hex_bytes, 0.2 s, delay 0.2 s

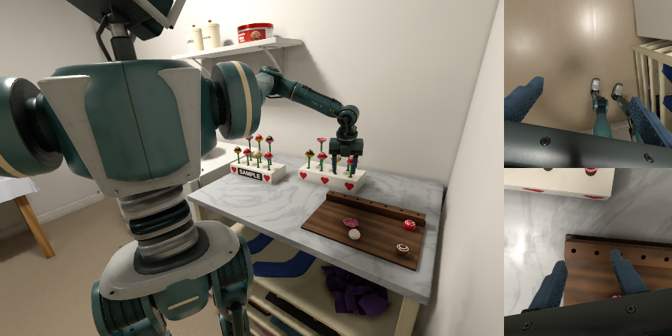R 319 366 809, 5 99 12, 93 0 -36, 56. L -699 239 779, 0 100 0, 92 0 38, 110. Base. Camera 508, -3 38 92, 100 8 0

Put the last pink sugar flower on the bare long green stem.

58C8458C982280C7117D3800800800800800800000800800800
